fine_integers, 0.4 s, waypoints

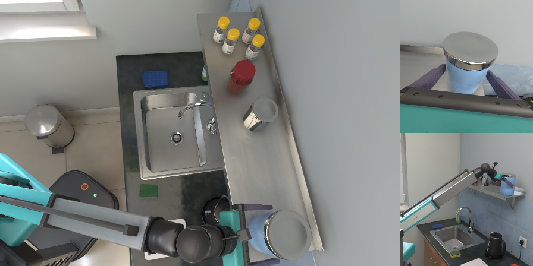R 492 -807 1592, 55 -66 -51, -77 -64 0, 128. Camera 337 -548 2359, 33 8 -94, 59 -80 13
49168,-80709,159228,21935,-10292,12451,12773

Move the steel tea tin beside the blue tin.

45988,-72727,159533,21962,-10277,12420,12773
